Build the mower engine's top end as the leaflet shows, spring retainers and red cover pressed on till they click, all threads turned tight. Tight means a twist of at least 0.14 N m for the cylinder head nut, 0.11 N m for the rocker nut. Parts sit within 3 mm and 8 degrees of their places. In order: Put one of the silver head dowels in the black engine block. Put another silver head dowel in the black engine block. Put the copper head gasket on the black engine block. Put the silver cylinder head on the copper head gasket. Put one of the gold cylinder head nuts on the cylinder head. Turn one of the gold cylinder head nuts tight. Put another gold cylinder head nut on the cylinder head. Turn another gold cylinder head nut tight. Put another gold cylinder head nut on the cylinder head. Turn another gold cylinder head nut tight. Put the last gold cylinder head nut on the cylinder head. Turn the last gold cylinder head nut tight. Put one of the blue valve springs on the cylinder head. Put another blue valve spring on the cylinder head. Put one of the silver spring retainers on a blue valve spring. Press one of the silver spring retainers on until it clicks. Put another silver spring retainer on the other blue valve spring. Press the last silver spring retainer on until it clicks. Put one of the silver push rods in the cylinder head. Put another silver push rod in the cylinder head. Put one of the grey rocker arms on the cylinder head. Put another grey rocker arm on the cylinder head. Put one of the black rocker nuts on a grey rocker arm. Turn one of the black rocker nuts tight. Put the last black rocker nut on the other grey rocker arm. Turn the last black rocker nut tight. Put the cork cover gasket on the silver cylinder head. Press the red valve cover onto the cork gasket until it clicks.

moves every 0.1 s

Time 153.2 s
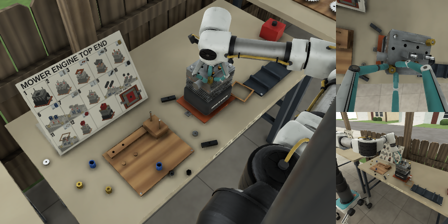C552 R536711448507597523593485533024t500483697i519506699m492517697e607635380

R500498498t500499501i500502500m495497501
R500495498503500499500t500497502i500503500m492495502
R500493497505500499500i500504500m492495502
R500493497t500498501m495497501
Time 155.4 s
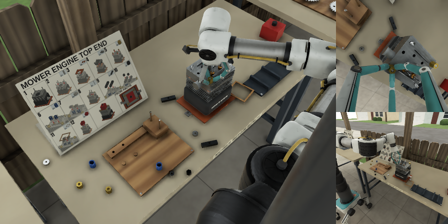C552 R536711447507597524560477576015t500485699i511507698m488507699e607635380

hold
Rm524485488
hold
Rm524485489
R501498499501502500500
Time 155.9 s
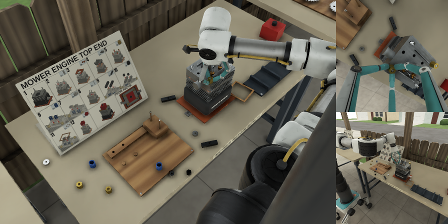C552 R536711447507597523561477576015t500484699i511506698m488507698e607635380

R501498499501509502500
R501498499502516504500
R500498499502521505500m523485489
R500498499503524505500
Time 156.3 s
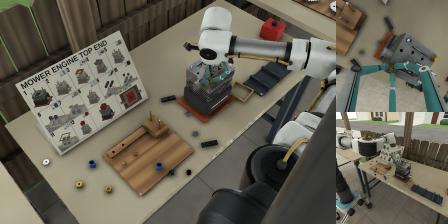C552 R536711447507597523573479566015t500485698i512504698m490508698e607635379

R499498499503525505500i475489489m521484489
R500498499503525506500m520483489
R500498499503525506500t500519493i474491489m520481489
R500498499502523506500
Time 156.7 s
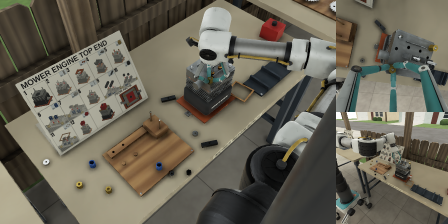C552 R536711447507597523588483544013t500487698i513502698m492510698e607635379

R500498499502516504500t500517494i472494489m518479489
Ri471496489m516477490
R500498500501504501500
R500498499i470498489m515475489
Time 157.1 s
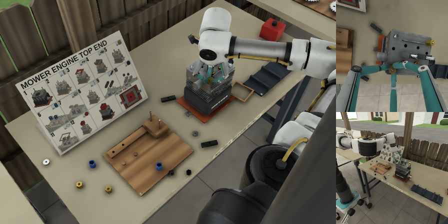C552 R536711448507597524593485534013t500487698i511501698m491510699e607635379

hold
Ri474500490m518474488
Rt500511496i485497494m514486493
Rt500503499i496500499m503496499
Rt500499500i501500500m500501500
Rt500499500i501501500m499500500
Rt500498500i501501500m498500500
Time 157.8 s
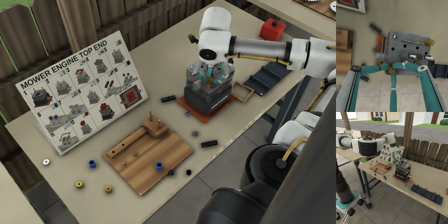C552 R536711448507597524593485533017t500485698i513501698m489512699e607635379

Rt500498500i501502500m497500500
Rt500497500m497501500
Rt500498500i501502499
Rt500500499i500502499
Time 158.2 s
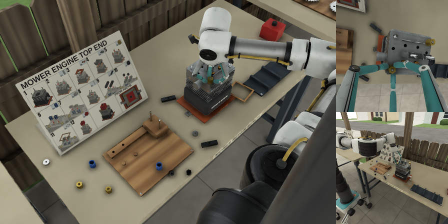C552 R536711447507597524593485533022t500482698i515503698m486512699e607635379

Rt500502500
R500497498501500500500
R500494498503500499500
R499492497505500499500i499500500
hold
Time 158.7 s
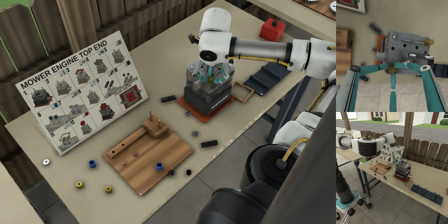C552 R536710447508596526593484533022t500483698i515504698m486513699e608635379

Ri499499500
Rt500499500i502502501m499500500
R500498499t500497501i503504501m498499500
Ri503505501m497498500
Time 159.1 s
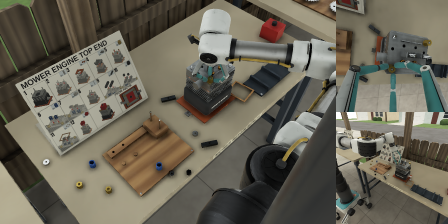C552 R536710447508596528593483533023t500483698i516506698m485512699e608635379

Rt500497501i502504501
R500498498500496498500
R500499498498483494500
R500500498497468490500
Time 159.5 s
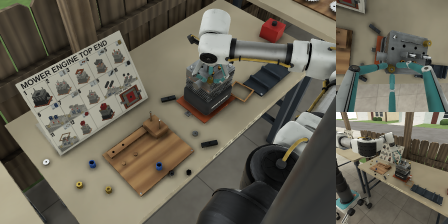C552 R536709447508596528591481537028t500480699i518510699m483511699e608635379

R500503499496458488500
R500504499496457488500t500503500i497499500m502498500
R501503500495469492500t500508500i492496500m507495500
R501502500494482497500t500501500i497499500m502498500
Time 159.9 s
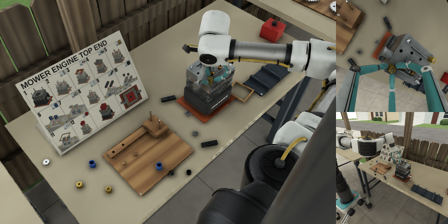C552 R536711447508596527565474572022t500483699i515508699m485509699e608634379

Rt500507498i490494497m510494497e498504502
Rt500514494i483490492m518490492
Rt500521492i475485488m526486488
Rt500521492
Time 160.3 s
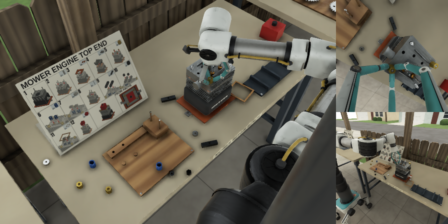C552 R536711447507597523560477577015t500484698i511507698m488507698e607635379

Ri477486489m524486489
hold
Rm524485489
hold
R501498498501503500500
R501498498501511502500
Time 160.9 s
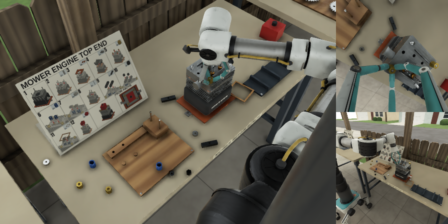C552 R536711447507597523561477576015t500484698i511506698m489507698e607635379

R500498498502518504500m523485489
R500498499502524505500
R500498499503526506500i475487488m521484489
R500498499503527506500
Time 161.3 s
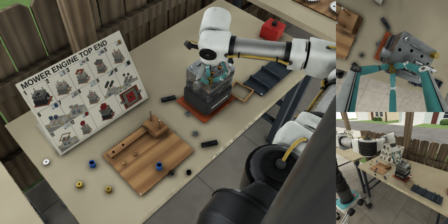C552 R536711447507597523579480558014t500485698i513504698m491508698e607635380

R500498499503527507500i474490488m519482489
R500498499503527507500t500517494i473491488m519481489
R500498499502524506500i472493488m518480489
R500498499502517504500i471494488m517478490
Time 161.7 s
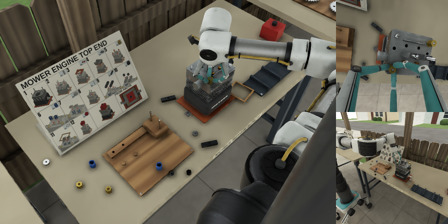C552 R536711447507597523593485534014t500486697i513502698m492510698e608635379

Ri470496488m516477490e499504501
R500498498i472498489m516475489
hold
Ri473501490m517474488
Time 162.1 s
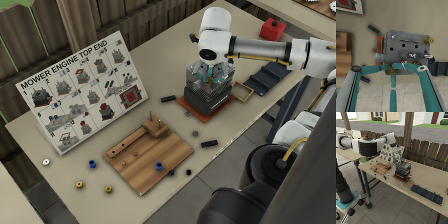C552 R536711448507597524595486529012t500487697i510501697m490510698e607635380

hold
Rt500511497i485497495m510484494
Rt500502499i497500499m502497499
Rt500499500i501500500m500501500
Rt500498500i501501500m499500500
Rt500498500i501501500m498500500
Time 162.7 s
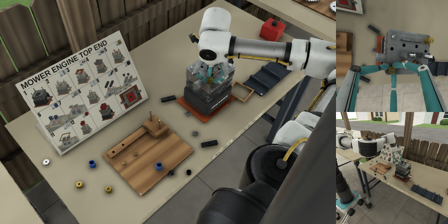C552 R536711448507597524595486529017t500484698i513501698m489512699e607635379

Rt500498500i501502500m497500500
Ri500502499
Ri500502499
R500497498501500500500t500501500
R500494497503500499500t500502500
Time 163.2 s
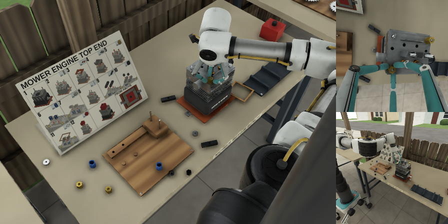C552 R536711448507597524595486529020t500483698i515503698m487512699e607635379

R499492497504500499500i499500500
R499493497504500499500
Ri498500500
Ri499500500
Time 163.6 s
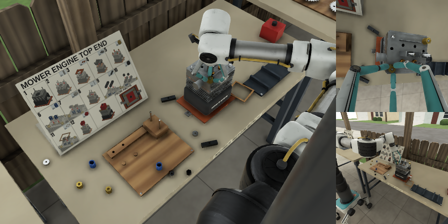C552 R536710447508596528595484528019t500484698i514503698m487512699e608635379

hold
hold
R501498499499485495500
R501499499497469491500
R500502499496456487500
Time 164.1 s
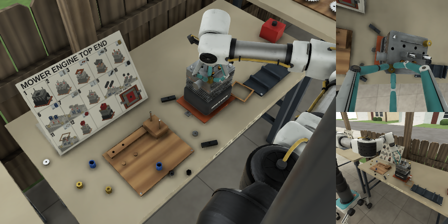C552 R536709448508596528590481539019t500484698i514503698m487512699e608635379

R500505498495454487500t500496502i499504502m499496501
R501505499495465491500i497503502m503494501
R501502500494479496500t500498501i500504501m498498500
Rt500510497i489495496m510494496
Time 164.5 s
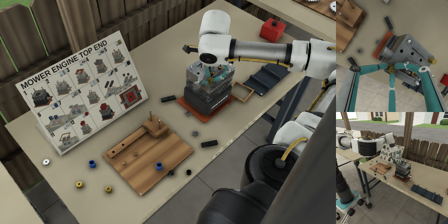C552 R536711448508596526564475572020t500481700i513507700m487508700e608635379

Rt500519494i479489491m519489491e498504502
Rt500522492i473485487m526485488
Ri475485488m524485489
hold
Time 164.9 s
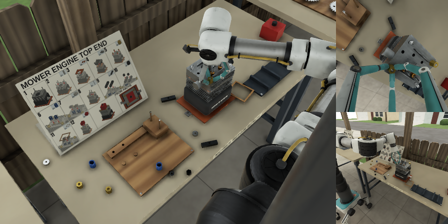C552 R536711448507597524562477575015t500484698i510506698m489507698e607635379

hold
R500498498501508502500
R500498498501515503500
R500498498502522505500
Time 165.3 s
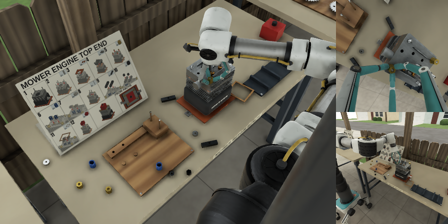C552 R536711447507597523569479569015t500484698i511505699m490508698e608635379

R500498498502525506500
R500498499503526506500
R500498499503526506500i473488488m520482490
R499498498503526506500t500517494i471489487m520481489
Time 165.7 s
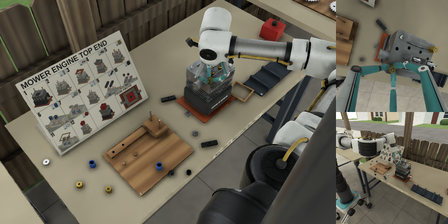C552 R536711447507597523586482547013t500486697i513503699m492509698e607635379

R499498499502525506500
R499498499502518504500i469492487m517479489
R500498499501511503500i468494487m516477489
hold
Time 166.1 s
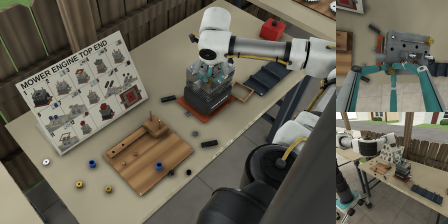C552 R536711448507597524594486530012t500487697i510501698m491511698e607635380

Ri472497489m518475489
hold
Ri472499488m517474488
Rt500513496i478499492m516485492
Rt500504499i492500498m505493498
Rt500499500i501500500m499500500
Rt500499500m499500500
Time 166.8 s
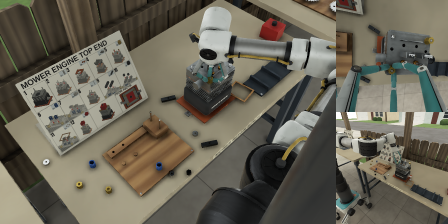C552 R536711448507597524595486528014t500486698i512501699m491512698e607635379

Rt500498500i501501500m498500500
R500499497t500498500m498500500
Rt500497500i501502499m497501500
Ri500502499
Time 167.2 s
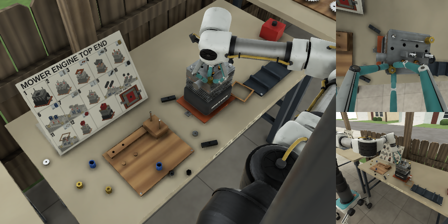C552 R536711447507597524595486529020t500483698i515502699m488512698e608635379

Rt500501500
hold
hold
R500495498503500499500
R500492497505500498500i498501500
